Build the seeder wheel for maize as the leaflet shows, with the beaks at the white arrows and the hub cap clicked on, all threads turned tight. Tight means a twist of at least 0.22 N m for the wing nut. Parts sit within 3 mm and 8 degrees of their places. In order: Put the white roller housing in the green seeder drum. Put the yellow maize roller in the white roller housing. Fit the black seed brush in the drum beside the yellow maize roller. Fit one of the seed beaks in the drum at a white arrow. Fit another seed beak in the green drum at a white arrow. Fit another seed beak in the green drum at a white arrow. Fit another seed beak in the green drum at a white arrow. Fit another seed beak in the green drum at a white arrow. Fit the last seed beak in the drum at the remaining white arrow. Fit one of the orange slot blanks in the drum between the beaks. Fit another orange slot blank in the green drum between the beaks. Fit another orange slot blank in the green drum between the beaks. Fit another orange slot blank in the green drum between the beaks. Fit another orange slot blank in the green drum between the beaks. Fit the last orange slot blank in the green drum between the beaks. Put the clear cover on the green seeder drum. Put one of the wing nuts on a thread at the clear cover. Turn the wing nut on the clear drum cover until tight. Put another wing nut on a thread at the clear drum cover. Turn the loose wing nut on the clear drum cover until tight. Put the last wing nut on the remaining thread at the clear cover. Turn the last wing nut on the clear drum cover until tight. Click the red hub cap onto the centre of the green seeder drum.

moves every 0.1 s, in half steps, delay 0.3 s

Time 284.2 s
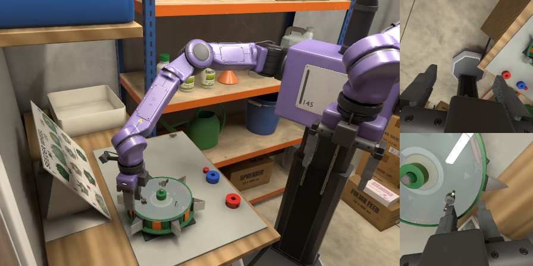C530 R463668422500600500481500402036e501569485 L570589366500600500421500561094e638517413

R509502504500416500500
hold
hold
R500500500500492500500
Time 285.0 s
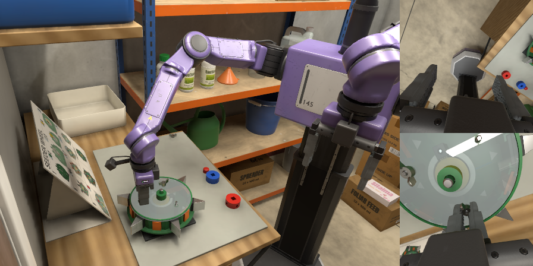C530 R468668425500600500529500404013e500568488 L570589367500600500421500561094e638517413

R500500500500612500500
R500500500500636500500
R500500500500640500500
R500500500500628500500
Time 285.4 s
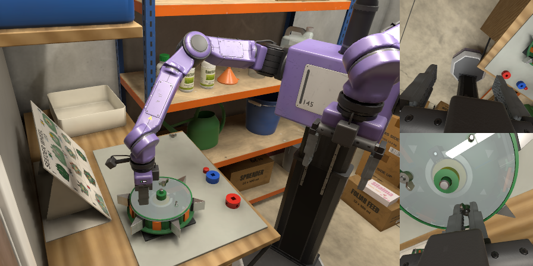C530 R468668425500600500507500400013e501567487 L570589367500600500421500561094e638517413

R500500500500592500500
hold
hold
hold
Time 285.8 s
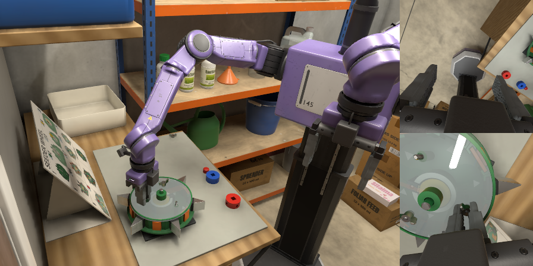C530 R468668425500600500439500420013e501566485 L570589367500600500421500561094e638517413

hold
hold
R500500500500504500514
hold
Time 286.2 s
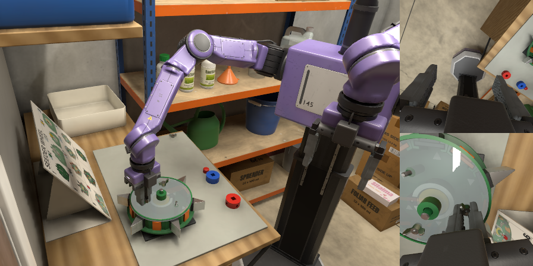C530 R468668425500600500429500430013e502565485 L570589367500600500421500561094e638517413

hold
hold
R500496500
R500490500
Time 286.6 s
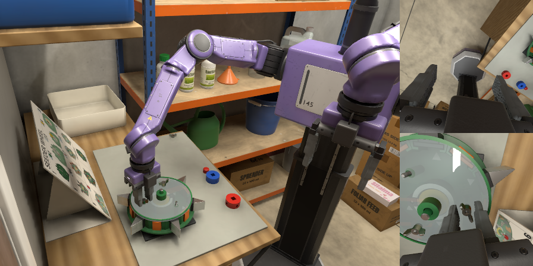C530 R468668425500600500428500431027e502566485 L570589367500600500421500561094e638517413

R500478500
R500464500
R503454514500504500500
R505446536502510502500
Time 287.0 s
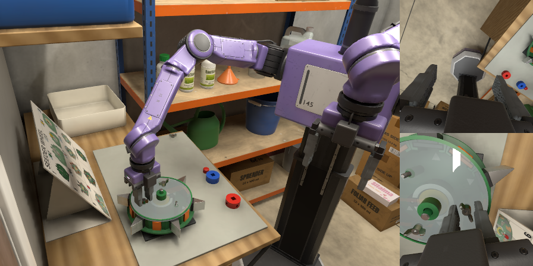C530 R468668425500600500428500431027e502565486 L570589367500600500421500561094e638517413

R507450574505524503500e502434557
R512462616507540505500e504426579
R514478652509554506496
R518494672511564506500
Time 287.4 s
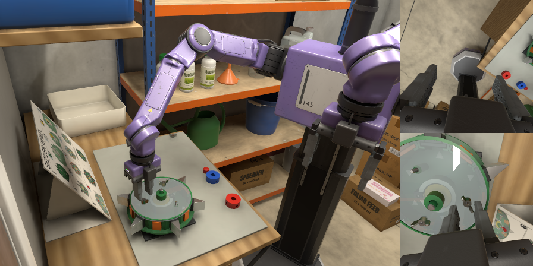C530 R469661427499600500426500433027e502558491 L570589367500600500421500561094e638517413

R519504680513568503500
R522514681515570503500
R522518681515570501500e517464582
R524522681516570501500
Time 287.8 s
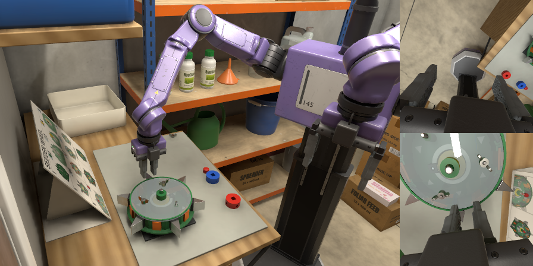C530 R470657450496600505410499457023e503547506 L570589367500600500421500561094e638517413

R524524681516570501500
R524528683516570499500
R524530681516570497500
R526532681515570495500e513490534
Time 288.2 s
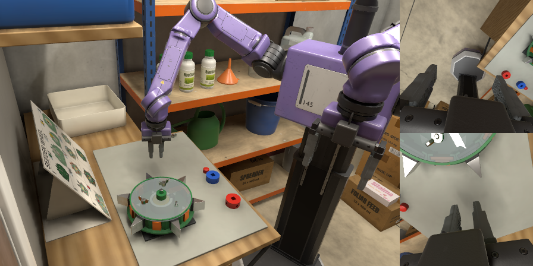C530 R473659479499599513400500493023e505542519 L570589367500600500421500561094e638517413

R525534679517570494500e507488503
R525536679517572494500e500496492
R522536675515570495500e494512509
R521538669513570493500e488528521
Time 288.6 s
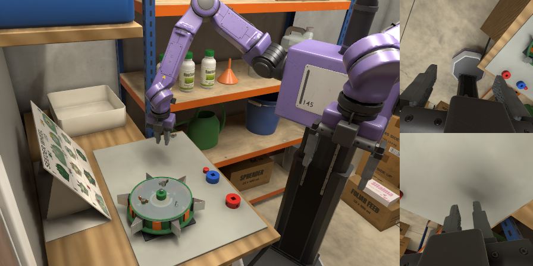C530 R477664507507598520405501531023e508540527 L570589367500600500421500561094e638517413

R520538653511564492500e486536532
R518536633511556492500e485542536
R515532599507542494500
R510528567505526497500
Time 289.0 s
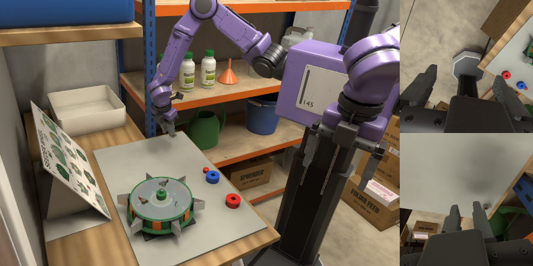C530 R481670534519596522424500565023e506543529 L570589366500600500421500561094e638517413

R508520537
R504512520502506500500
hold
hold
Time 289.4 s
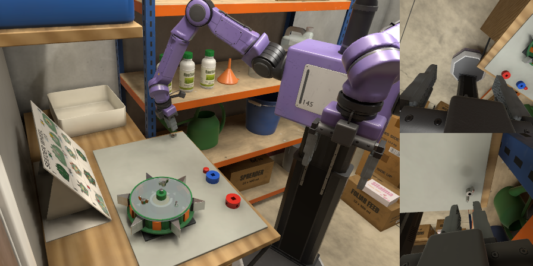C530 R483676550527594520440500580023e505549534 L570588367500600500421500561094e638517413

hold
hold
R502504498500506500500
R502510498500512500500
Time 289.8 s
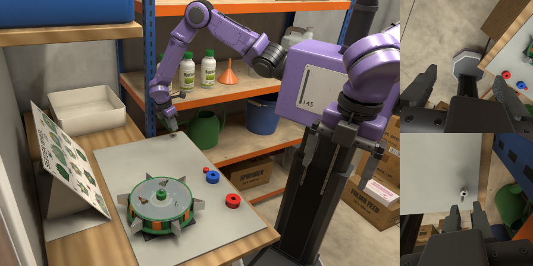C530 R483677552528594520442500581023e505550535 L570589367500600500421500561094e638517413

R502524498500516500500
R500536498500514500500
R500544498500510500500
R500544500
R500538500
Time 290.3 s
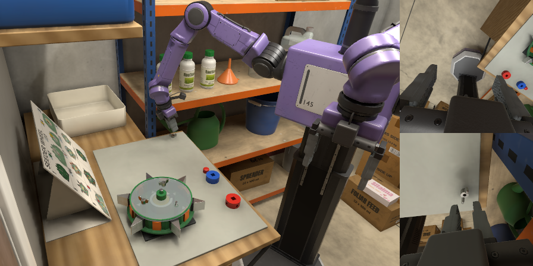C530 R483679551529594518447500585023e504553536 L570589367500600500421500561094e638517413

R500526500
R500516500
R500506500500500500477
hold
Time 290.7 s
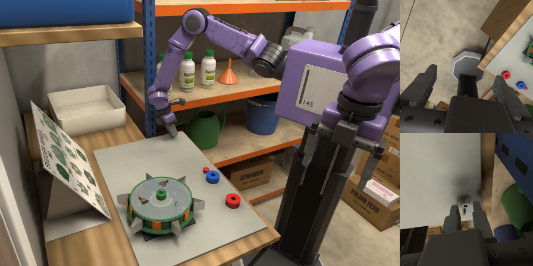C530 R483686551530594517450500586023e502558537 L570589367500600500421500561094e638517413

hold
hold
R502498498
R500492490500494500500
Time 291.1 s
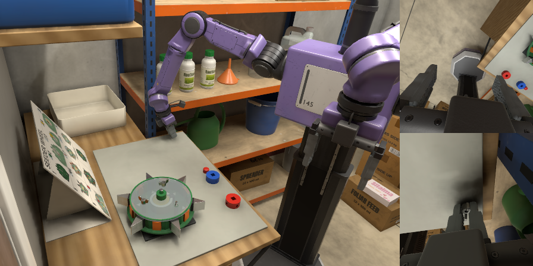C530 R483687551530594517450500586013e502559538 L570589367500600500421500561094e638517413

R499482476500488500500
R496476444500476500500
R495472409500464500500
R494474373500456500500
R493478350500452500500
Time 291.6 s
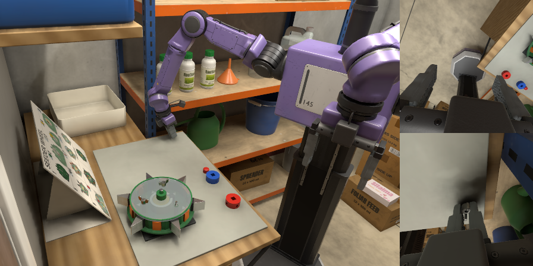C530 R483685548529594519445500584013e502557535 L570589367500600500421500561094e638517413

R495486338500450500500
R494492334500448498500
R495500342498448498500
R494508354498450498500e497512398
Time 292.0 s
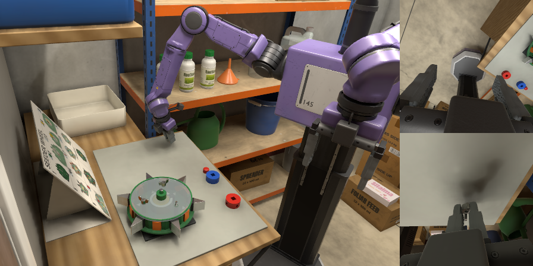C530 R482681527523594526426499567013e500552522 L570589367500600500421500561094e638517413

R495516380498454500500e500518410
R495524409498462500500
R499530445498474500500
R498530472
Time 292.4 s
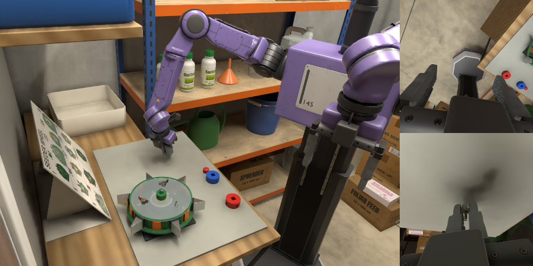C530 R480682503515594531410500544013e500554506 L570589367500600500421500561094e638517413

R500522492
R500512498500498500500
hold
hold
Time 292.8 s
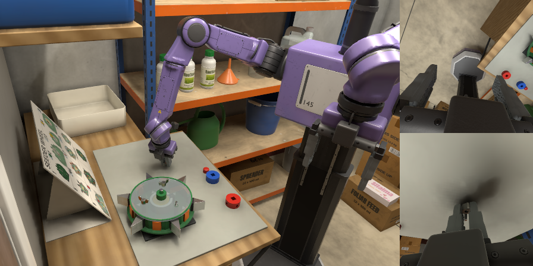C530 R480687496512594532406500534013e499558500 L570589367500600500421500561094e638517413

hold
hold
hold
R500500500500500500510
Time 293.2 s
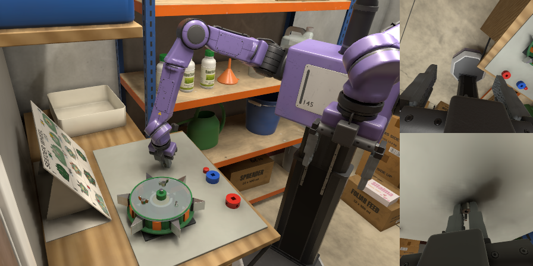C530 R480687496512594533406500533013e499558500 L570589367500600500421500561094e638517413

hold
hold
hold
R500490502
R500472502
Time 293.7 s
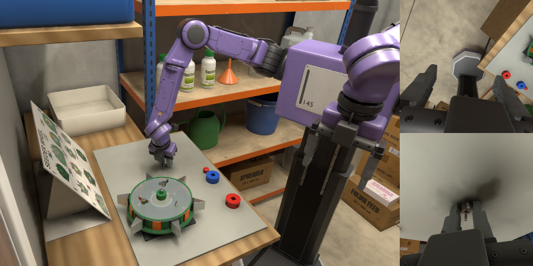C530 R480687496512594533406500533023e499558500 L570589367500600500421500561094e638517413

R500460500496506503500
R502462498489518504500
R504470497478534511500
R504478497467554517500e511458563
R502482498462564524500e518454547
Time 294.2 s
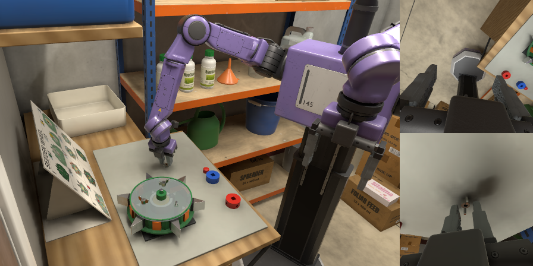C530 R480682496512595531407500536023e500554502 L570589367500600500421500561094e638517413

R499484496463568526500e523454520
R497488496470558525500e520462498
R496492499481540518500e512478491
Re507488492
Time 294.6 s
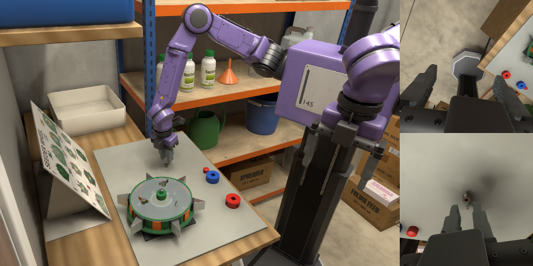C530 R481679496507599509422500563023e502547510 L570589367500600500421500561094e638517413

hold
hold
hold
R500498500500500500500
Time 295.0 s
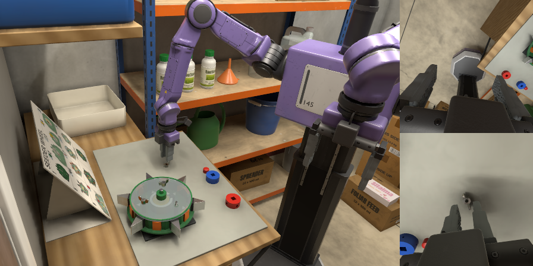C530 R480678495500600501434500575023e504544509 L570589367500600500421500561094e638517413

hold
R500500500500502500500
R500504500500506500500
R500512502500510500500
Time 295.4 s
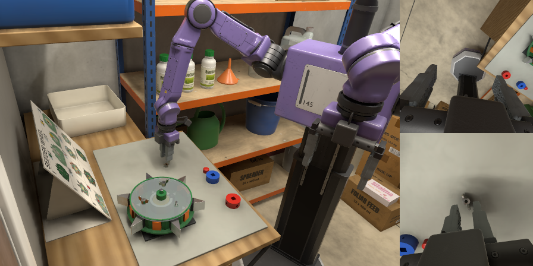C530 R480678495500600500435500576023e504544509 L570589367500600500421500561094e638517413

R502522500500512500500
R502532500500512500500
R502538500
R502540500
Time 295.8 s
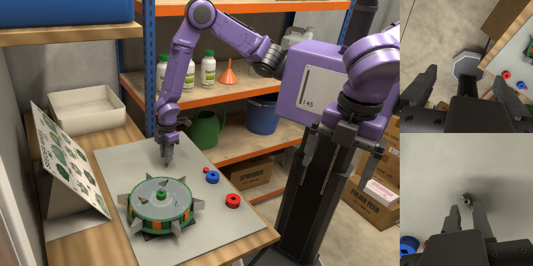C530 R480680496500600500438500578023e504545508 L570589367500600500421500561094e638517413

R500534500
R500524500
hold
R500506500498500500477
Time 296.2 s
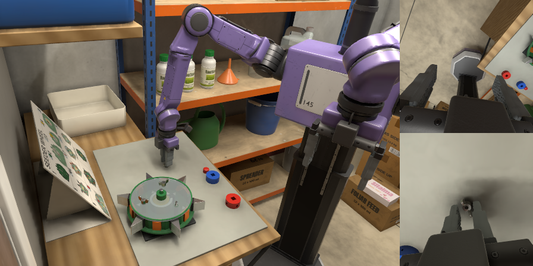C530 R480686495500600500441500580023e501550505 L570589367500600500421500561094e638517413

hold
hold
hold
R500500500500498500500
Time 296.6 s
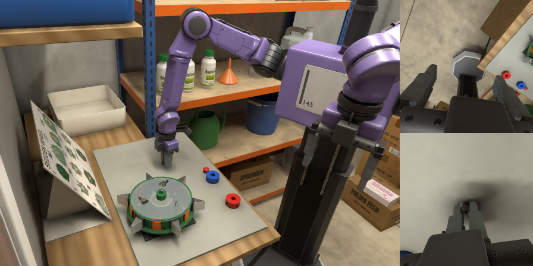C530 R480687495500600500441500580013e501552505 L570589367500600500421500561094e638517413

R500494500500488500500
R502486500500472500500
R501470494500442500500
R503456487500414500500
R506442472500390500500
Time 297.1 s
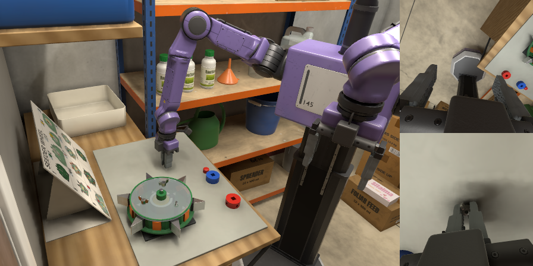C530 R480687495500600500438500578013e501551506 L570589367500600500421500561094e638517413

R509432455502378500500
R511428436502372500500
R514430421502372500500e526458505
R518436410500372500500e518470500
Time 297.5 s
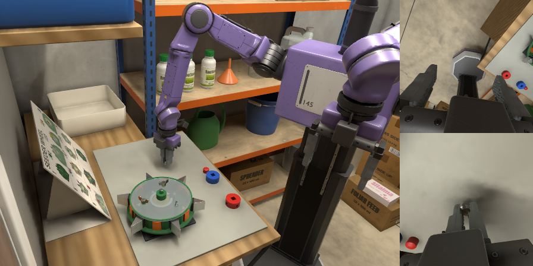C530 R481680493500600499409500542013e504545510 L570589367500600500421500561094e638517413

R519442404500370500500e514480497
R518450400500370500500e505490497
R519456396500370500500e500500492
R519462394498370500500e497508484
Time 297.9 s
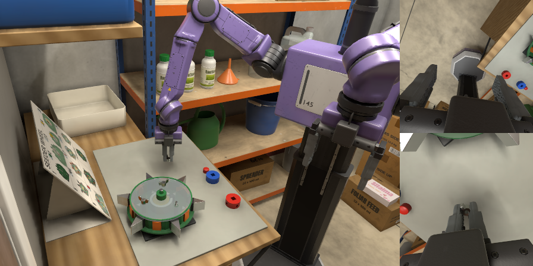C530 R483669481500600500404500473013e507539510 L570589367500600500421500561094e638517413

R520466392498370500500
R520472390498370500500
R522476389500370500500
R522480389500370500500
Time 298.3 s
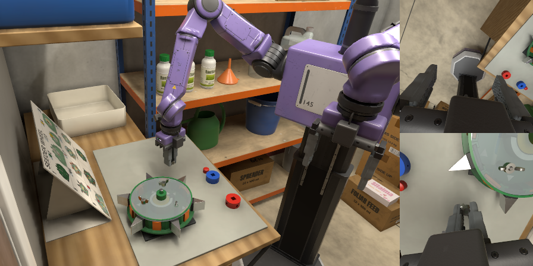C530 R486662464500600500445500416013e507540508 L570589367500600500421500561094e638517413

R522486389500370498500e492528444
R520494392500370498500
R519500398500370498500
R518510410498370498500
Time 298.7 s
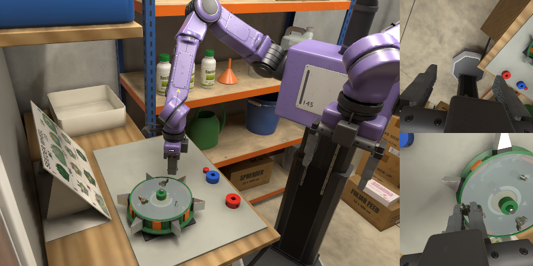C530 R489659447500600501514501401013e505544501 L570589367500600500421500561094e638517413

R515516423498374498500
R512524442498388500500
R508526460498406500500
R505524476498436500500
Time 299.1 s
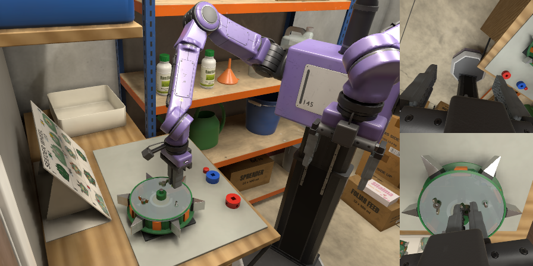C530 R492659431500600501576500434013e504550492 L570589367500600500421500561094e638517413

R501520487498462500500
hold
hold
hold
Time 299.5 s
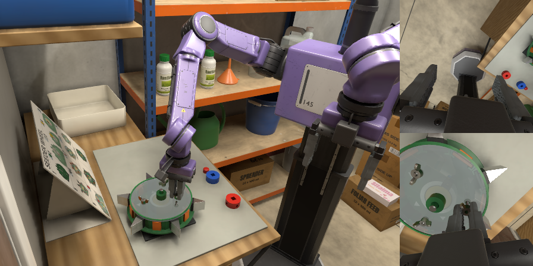C530 R494663424500600501598500478013e504555488 L570589367500600500421500561094e638517413

hold
R502502502
R500504502
R500508502500502498500
R500510502
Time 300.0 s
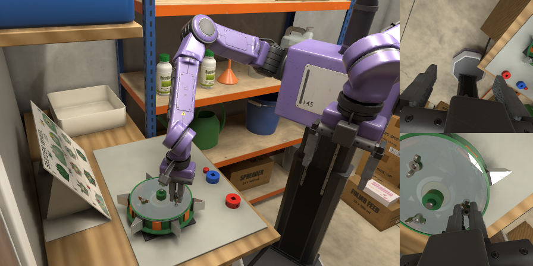C530 R494664424500600500598500483013e504555488 L570589367500600500421500561094e638517413

R500512500
R500512500500500500500
R500512500
R500510500
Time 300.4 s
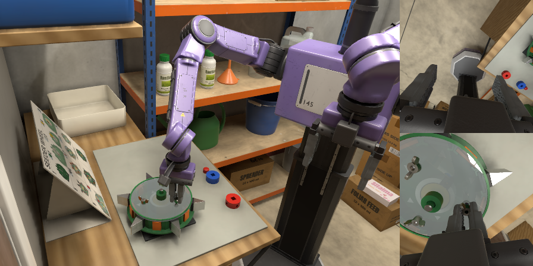C530 R494665424501600500598499482013e503556488 L570589367500600500421500561094e638517413

R500508500e504500491
R500508500
hold
hold
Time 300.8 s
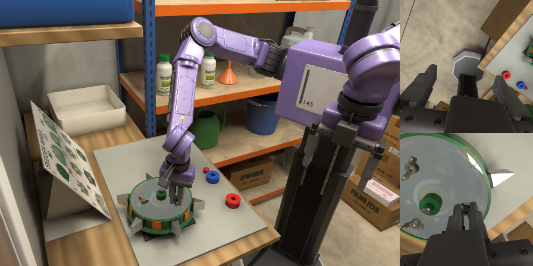C530 R494667424500600500598500482013e503557487 L570589367500600500421500561094e638517413

hold
hold
R502504502502538500500
R502504502502578500500
R502504502502618500500
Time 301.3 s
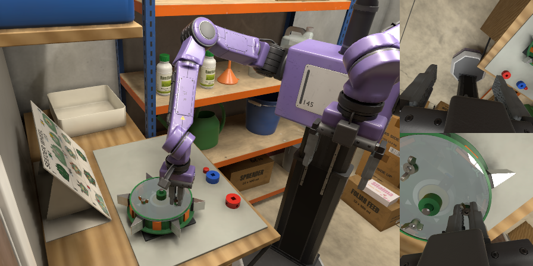C530 R494667424500600500598500482013e504557486 L570589367500600500421500561094e638517413

R502504502502642500500
R502504502502656500500e516486478
R502504502500660500500
R502504500500652500500
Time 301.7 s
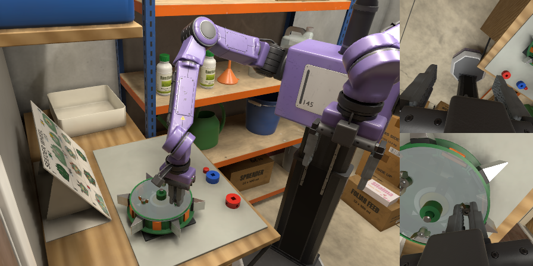C530 R494667424500600500583500444013e505556485 L570589367500600500421500561094e638517413

R502504500500634500523
R502504500500594498500
hold
hold
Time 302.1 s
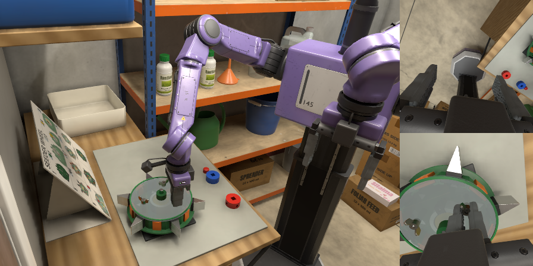C530 R494667424500600500513500401013e507553482 L570589367500600500421500561094e638517413

R502500500500502500500
R512498499500472500500e505494495
R528496496500446500500e505494495
R543496483500444500500
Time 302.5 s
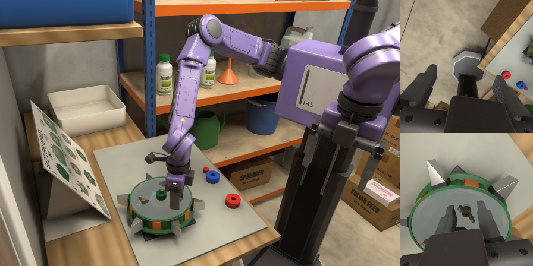C530 R494668424501600500482500402036e508553481 L570589367500600500421500561094e638517413

R552496467500456500500
R535498452500470500500
R505500446500478500500
R471500449500482500500
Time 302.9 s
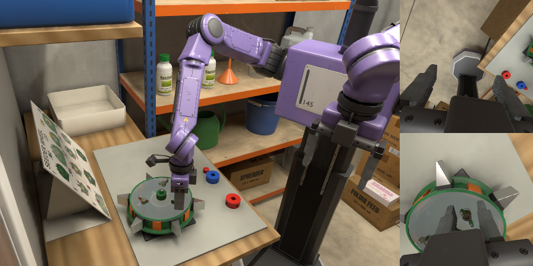C530 R498667422500600500506500400036e509552479 L570589367500600500421500561094e638517413

R443500461500482500500
R430500486500482500500
R431500510500482500500
R454502536500482500500
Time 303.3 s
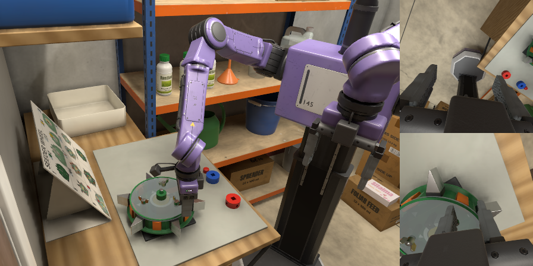C530 R499667415500600500518500402036e510557475 L570588367500600500421500561094e638517413

R482502553498482500500
R520500557498482500500
R550500553500482500500
R573500536502482500500e512462508
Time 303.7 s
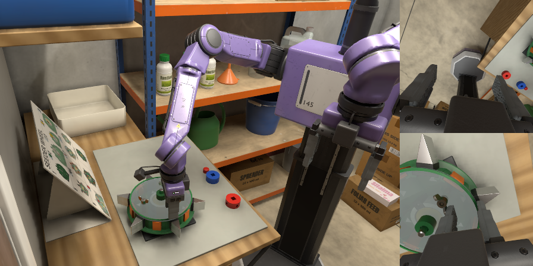C530 R490667416501600500528500404035e507559479 L570589366500600500421500561094e639517413

R581500516502482500500
R566498484500482500500
R541498461500482500500
R503500446500484500500
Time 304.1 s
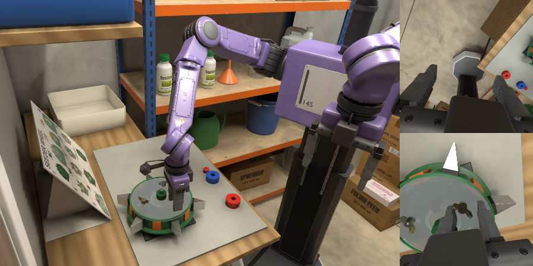C530 R496668423500600500538500407036e507553482 L570589367500600500421500561094e638517413

R471500441500482500500
R445500454500482500500
R433500473500482500500
R437500503500482500500
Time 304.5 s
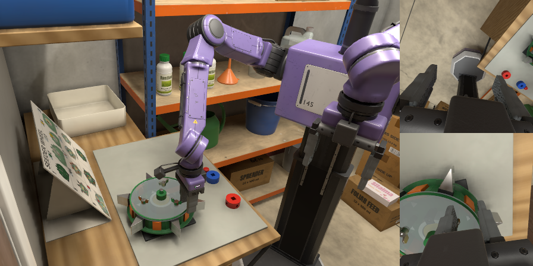C530 R502668418500600500546500411036e509555478 L570588367500600500421500562094e638517413

R455500530500482500500
R487500554498482500500
R516498566498482500500
R546500564500482500500e497460535
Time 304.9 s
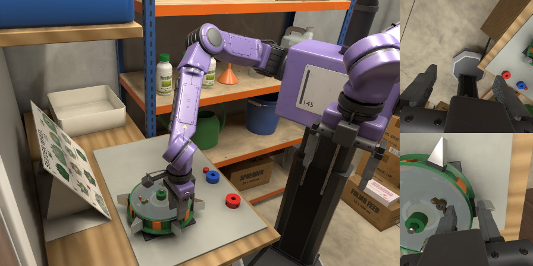C530 R493668414500600501555500416036e507559478 L570589366500600500421500561094e639517413

R566500552502482500500
R574500521502482500500
R562498491502482500500
R537498460502482500500
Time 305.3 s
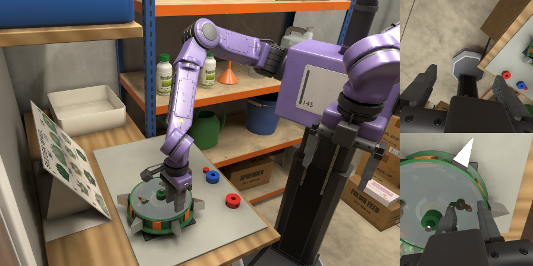C530 R495668423500600499563499422036e506554484 L570589367500600500421500561094e638517413

R506500441502482498500
R474500436500482498500
R452500445500482498500
R440500468498482500500
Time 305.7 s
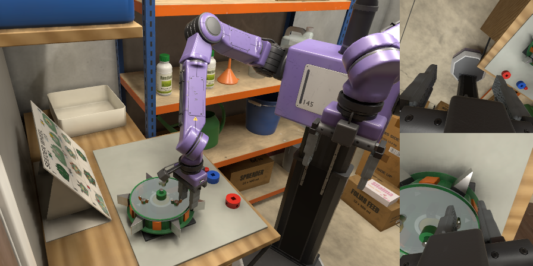C530 R503667422500600500570500429037e508554481 L570589367500600500421500562094e638517413

R441500500500482500500
R458500533498482500500
R482500559498482500500
R511500573500482500500e489466547
